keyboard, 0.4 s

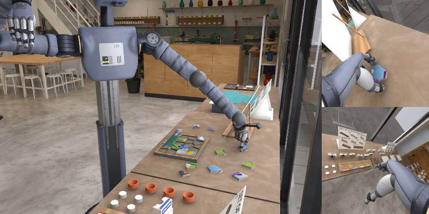R -446 58 957, 0 100 0, 35 0 -94, 96, tips 15 -12 123, 21 106 124, 4 106 125, -13 107 122, -28 104 102. L 460 680 1426, 0 100 1, -46 0 -89, 77, tips 15 -1 125, 23 -92 125, 7 -93 125, -10 -41 66, -21 -39 59. Camera 696, 0 29 96, 100 1 0

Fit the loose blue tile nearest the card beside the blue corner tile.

L> f1 x2 thumb 0 -2 0 index 0 3 0 middle 0 2 0
